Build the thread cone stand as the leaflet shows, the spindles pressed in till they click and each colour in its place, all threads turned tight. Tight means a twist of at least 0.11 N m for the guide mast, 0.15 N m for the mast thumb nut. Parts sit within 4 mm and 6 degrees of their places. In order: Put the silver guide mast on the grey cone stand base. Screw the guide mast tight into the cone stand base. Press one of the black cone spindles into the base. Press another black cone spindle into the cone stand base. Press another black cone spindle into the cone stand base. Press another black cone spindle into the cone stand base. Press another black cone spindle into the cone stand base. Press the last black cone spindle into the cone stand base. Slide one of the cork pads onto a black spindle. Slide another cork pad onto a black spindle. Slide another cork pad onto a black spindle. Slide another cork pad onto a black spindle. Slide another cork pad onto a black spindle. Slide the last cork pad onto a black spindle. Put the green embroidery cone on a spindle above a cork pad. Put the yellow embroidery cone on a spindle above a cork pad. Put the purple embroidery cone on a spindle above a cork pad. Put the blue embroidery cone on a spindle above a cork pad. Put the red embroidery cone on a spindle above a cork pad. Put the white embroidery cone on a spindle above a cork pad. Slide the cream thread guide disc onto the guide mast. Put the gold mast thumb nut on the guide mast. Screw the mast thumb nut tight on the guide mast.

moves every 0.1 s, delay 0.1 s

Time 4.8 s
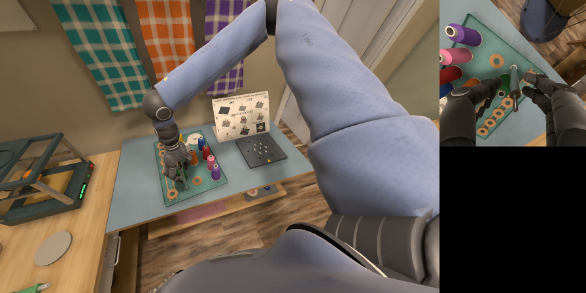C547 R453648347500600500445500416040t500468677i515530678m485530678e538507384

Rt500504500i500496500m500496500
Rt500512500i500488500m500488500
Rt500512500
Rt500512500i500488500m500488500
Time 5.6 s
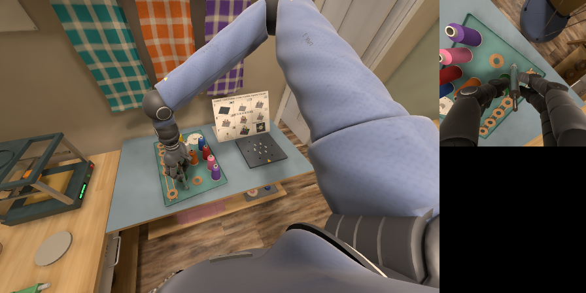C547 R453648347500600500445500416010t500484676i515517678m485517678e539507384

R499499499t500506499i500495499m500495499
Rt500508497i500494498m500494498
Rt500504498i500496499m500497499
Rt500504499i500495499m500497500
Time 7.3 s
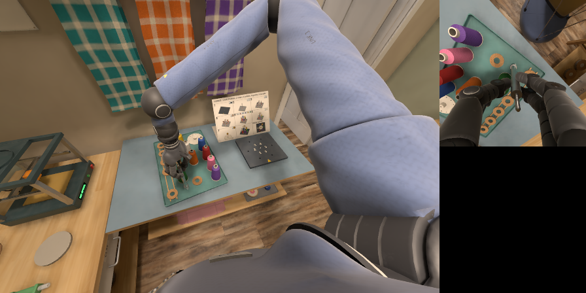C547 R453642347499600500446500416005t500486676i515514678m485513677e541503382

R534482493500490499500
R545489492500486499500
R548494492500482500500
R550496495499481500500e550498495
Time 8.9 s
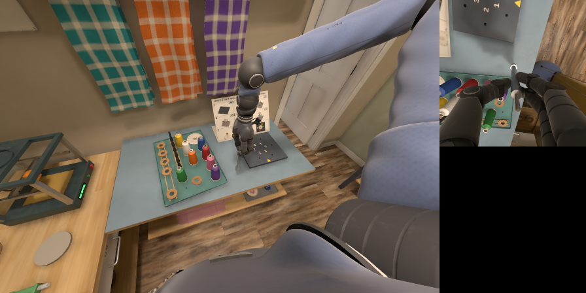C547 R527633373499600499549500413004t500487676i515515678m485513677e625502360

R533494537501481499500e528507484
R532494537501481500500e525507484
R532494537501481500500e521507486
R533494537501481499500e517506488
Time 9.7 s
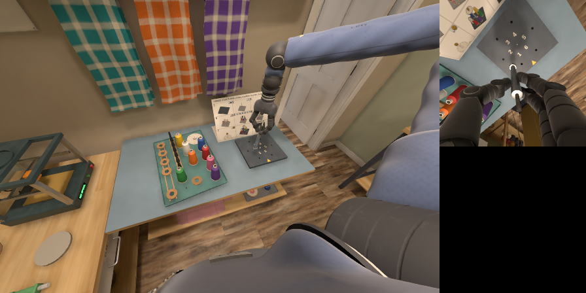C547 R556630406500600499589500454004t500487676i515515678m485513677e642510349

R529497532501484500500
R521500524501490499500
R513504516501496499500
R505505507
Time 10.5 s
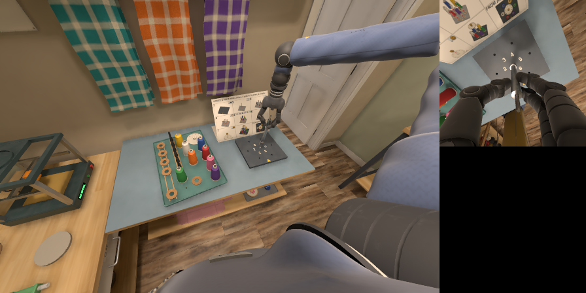C547 R567634418500600500595500469004t500487676i515514678m485513677e644514349

R499504499
R499502499
R499499499
hold
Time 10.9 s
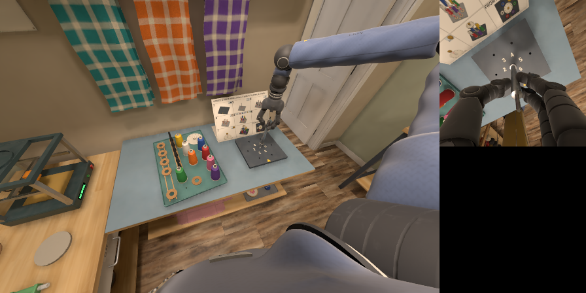C547 R567636418500600500595500469004t500487676i515514678m485513677e643514350

hold
hold
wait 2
R499497498
hold
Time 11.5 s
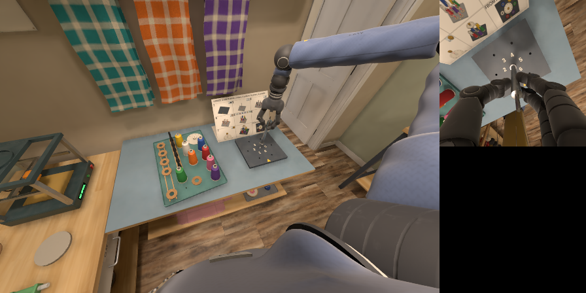C547 R567636418500600500595500469004t500487676i515514678m485513677e643514349

hold
hold
R498503500
R497508500
R497508500e499512505
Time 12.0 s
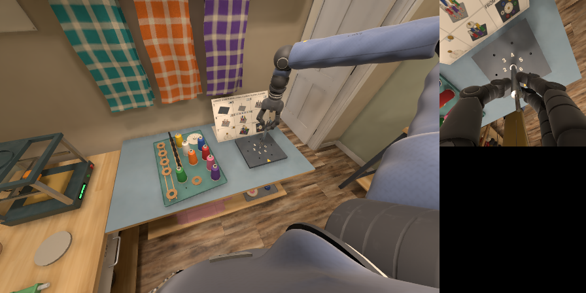C547 R566638418500600500595500469004t500487676i515514678m485513677e643515351

R499505499e502514503
R500503498e501509502
R499502498e500506502
R497503499
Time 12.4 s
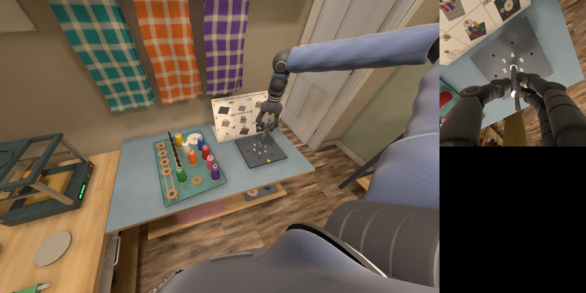C547 R566641418500600500595500469004t500487676i515514678m485513677e643519351

R496505500
hold
hold
R500503499
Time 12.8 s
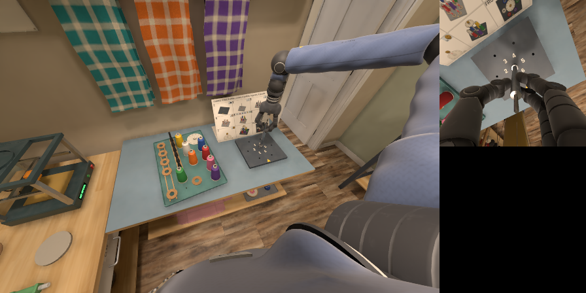C547 R565641419500600500595500469003t500487676i515514677m485512677e643519352

hold
R500502498
R500498498
R500493498
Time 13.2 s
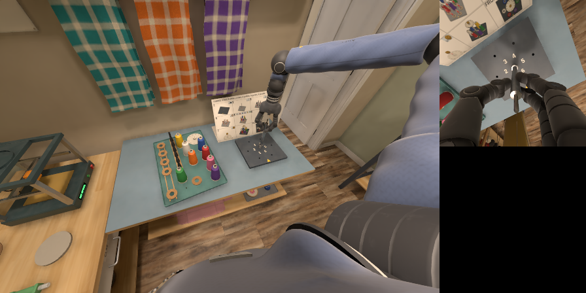C547 R565641419500600500595500469004t500487676i515514677m485512677e643519352

R499488498
R499485498
R499489497
hold
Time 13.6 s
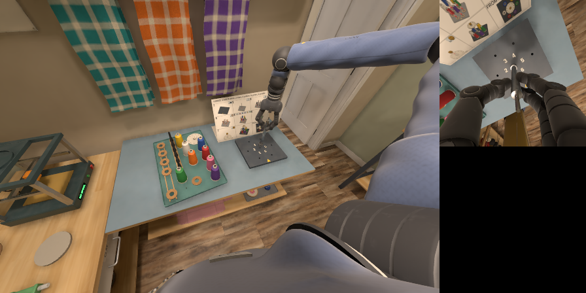C547 R565637419500600500595500469004t500487676i515514677m485512677e643518351

hold
hold
hold
hold
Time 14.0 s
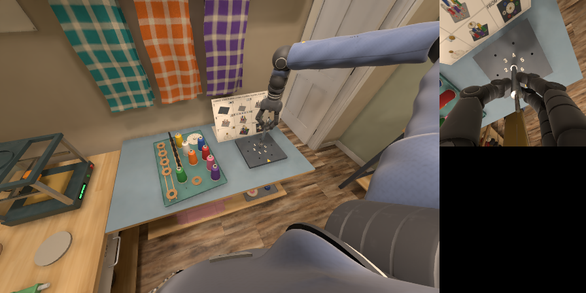C547 R565637419500600500595500469004t500487676i515514677m485512677e643518351

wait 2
R499498499
R499500499
R500504500
R500507500
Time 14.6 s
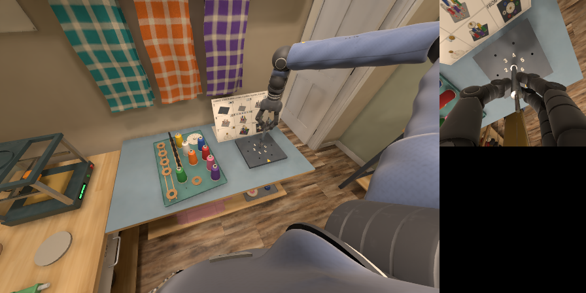C547 R565638419500600500595500469004t500487676i515514677m485512677e643518351

R499506499
R499504498
R500503498
R500503498
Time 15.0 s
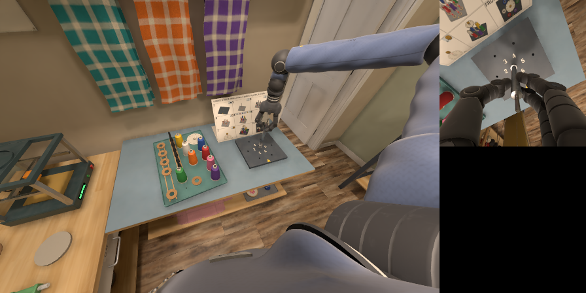C547 R565641419500600500595500469004t500487676i515514677m485512677e643520352

R499505498
R499506498i500493498m500497499
R499505498
hold
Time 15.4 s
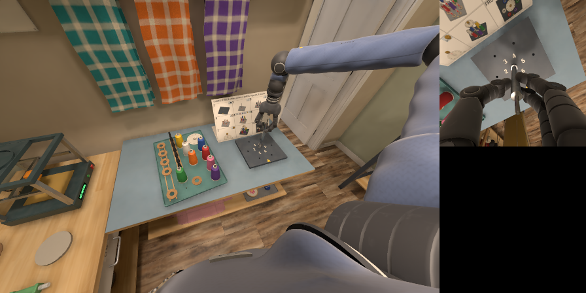C547 R565642420500600500595500469003t500487676i515514677m485512676e643520353

R500504498
hold
R500503498
R500501499
R499500499
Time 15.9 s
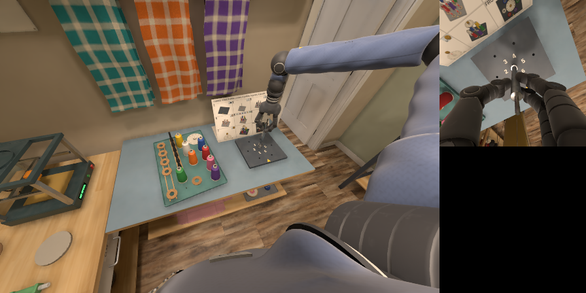C547 R565642420500600500595500469003t500487676i515514677m485512676e643520353

hold
R498501497
R498501495e498499501
R500501495
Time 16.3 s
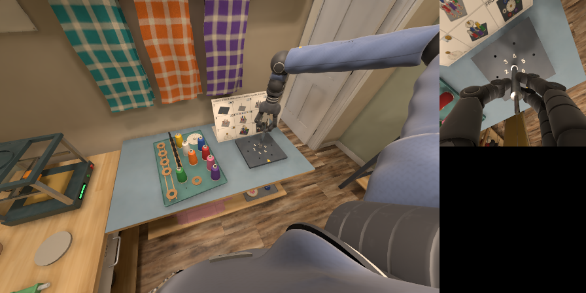C547 R565642419500600500595500469003t500487676i515514677m485512676e642519353

hold
R502501498
R503501499
R502501500
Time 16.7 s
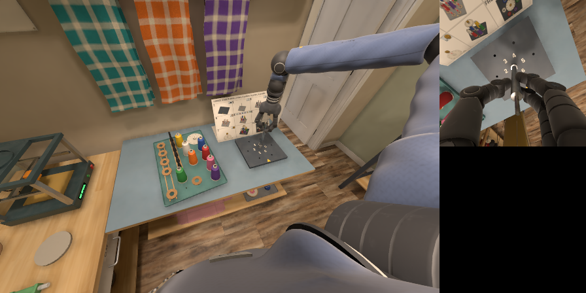C547 R565641419500600500595500469003t500487676i515514677m485512677e643519352

R500501500
R499501500
R498501500
R497501499
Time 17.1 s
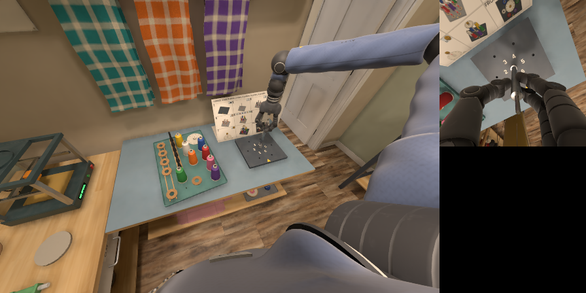C547 R565641420500600500595500469003t500487676i515514677m485512677e642519353

R497501497
R499501496
R501501496
R502503497
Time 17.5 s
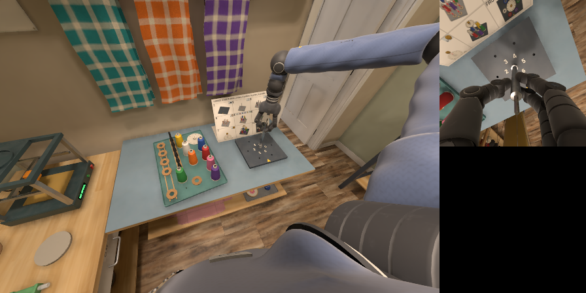C547 R565641419500600500595500469003t500487676i515514677m485512677e642519353

R501505498
R500507498
hold
Rm500496499
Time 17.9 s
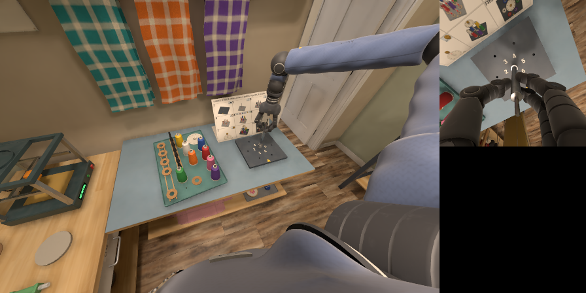C547 R565642420500600500595500469003t500487676i515513677m485512676e642520353

hold
hold
R501499497
R501494497
R500489498
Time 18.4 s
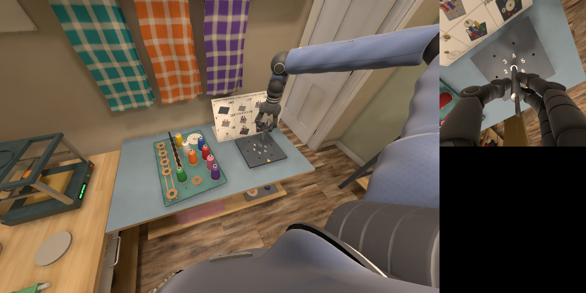C547 R565641419500600500595500469003t500487676i515514677m485512677e643519352

R499486498
R498489498
hold
hold
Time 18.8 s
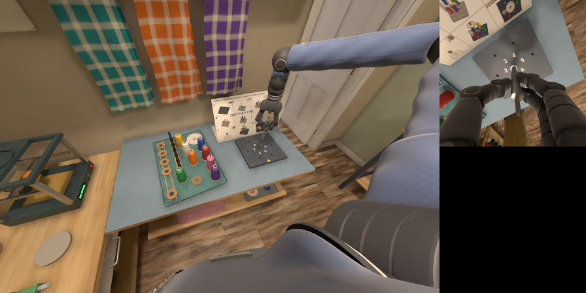C547 R565638419500600500595500469003t500487676i515514677m485512677e643518351

hold
hold
R500498498
hold
hold
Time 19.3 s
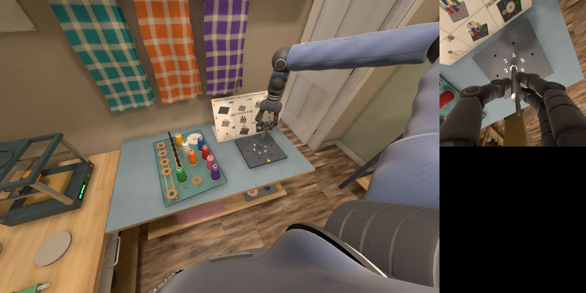C547 R565638419500600500595500469003t500487676i515514677m485512677e643518351

hold
hold
R500502499
R501505499
R501506499
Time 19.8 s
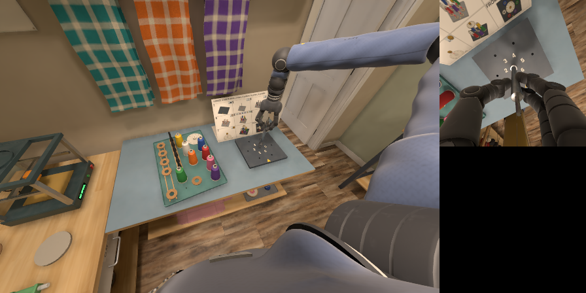C547 R565639419500600500595500469003t500487676i515514677m485512677e643519351

R500504499
R499503499
R498503499
R498503498
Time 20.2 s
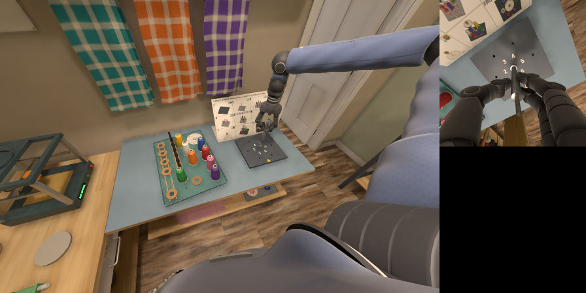C547 R566642419500600500595500469003t500487676i515514677m485512677e643520352

R497503497
R498502497
hold
hold
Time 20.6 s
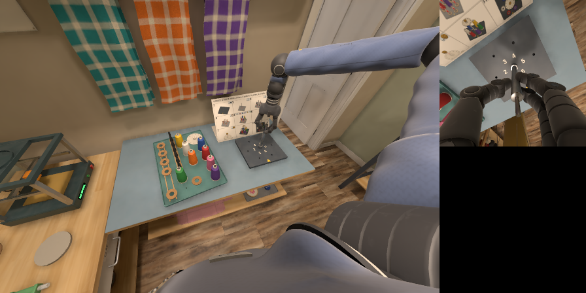C547 R565644419500600500595500469003t500487676i515514677m485512677e643521352

R500499499500520500500e499501501
R500499500500541500500
R500499499500548500500
R501499499500549500500e501508501
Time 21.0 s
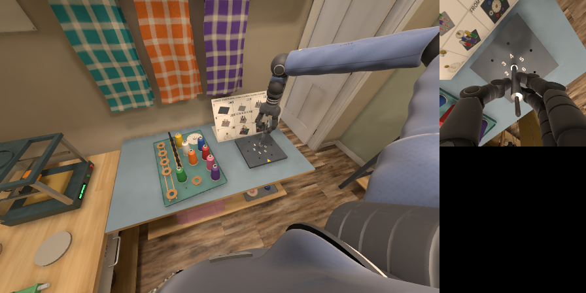C547 R566644419500600500576500435003t500487676i515514677m485512677e643522352

R501498499500549500500
R500498498500549500500
R500499498500549500500e502508500
R500498497500549500500
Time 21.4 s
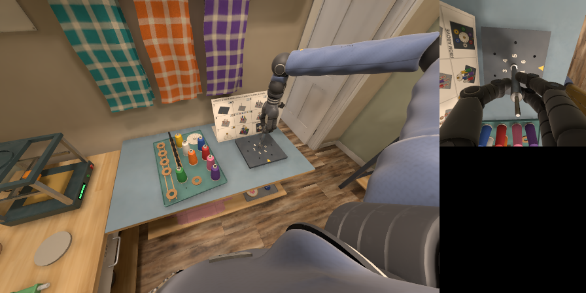C547 R566644419500600500512500401003t500487676i515513677m485512677e644525352

R499498497500549499500
R499498497500548499500e501506501
R499498497500547500500i500496498m500497499
R499498497500547500500e503506499
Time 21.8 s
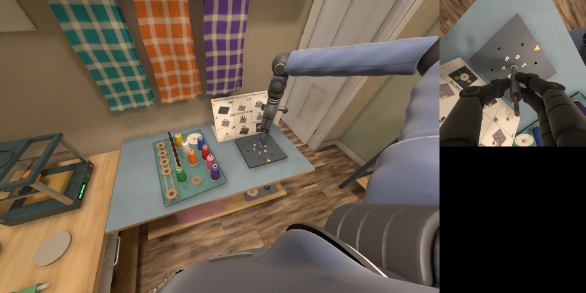C547 R567644419500600500443500418003t500486676i515513677m485511677e645527351

R498498497500547500500
R498498497500547500500e501504500
R498498497500546500500
R497498497500546500500
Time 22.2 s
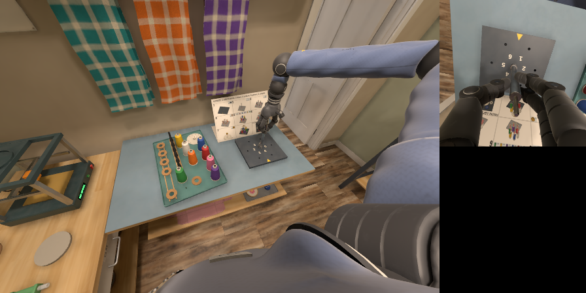C547 R567644419500600500403500475003t500486676i515513677m485511677e646529351

R497498497500547500500e502508500
R497498497500547500500
R497498497500547500500e501504500
R496498497501547500500
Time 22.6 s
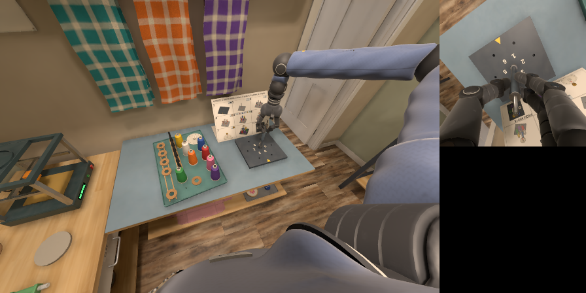C547 R567644418500600500410501545003t500486676i515512677m485511677e646531351

R496498497501546500500
R496498498500546501500e501505500
R496498498500546501500t500510496i500497499e499503501
R495498498500546500500e500504501
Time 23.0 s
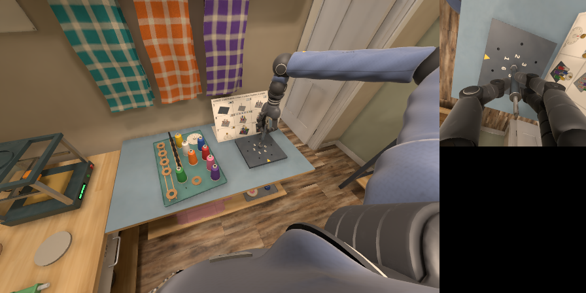C547 R567644418500600500469500595003t500486676i515513677m485511677e647533351

R495498499500544500500t500507497m500498499e500504501
R496498500501534500500t500501500i500499500m500499500e499494500
R497498500501518500500t500498500i500501500m500501500e498491500
R498498499500490500500t500497500i500502500m500502500
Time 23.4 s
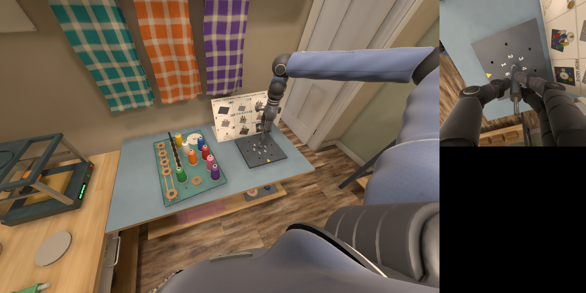C547 R566644418500600500517500599004t500485677i515513677m485512677e646530352

R499498499500465501500t500497500i500504500m500503500e499498500
R499498500500454501500t500496500i500504500m500504500
R499498500500451500500
R500498499500452500500i500501500m500502500e499496500
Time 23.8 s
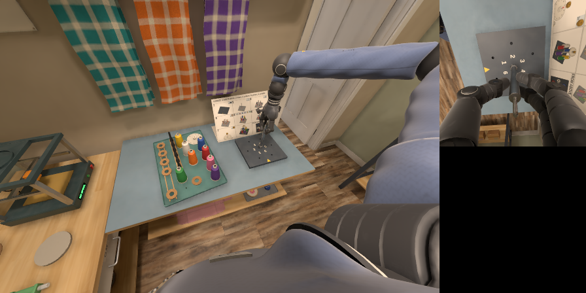C547 R566644418500600500459500591013t500481676i515517677m485516677e646529351

R501498499500453500500i500499500
R501498499501453500500i500500501m500501500
R500498500500453500500t500499500i500501501m500502501e500497500
R500498500500453500500i500502501m500502501
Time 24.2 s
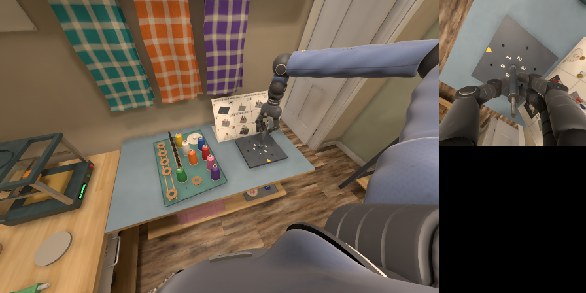C547 R567644418500600500409500542015t500480676i515518678m485517677e646527351

R499498501500454500500m500502501e498495501
R499499500500454500500
R499498500500453500500i500501500
R499498499500454500500m500501500
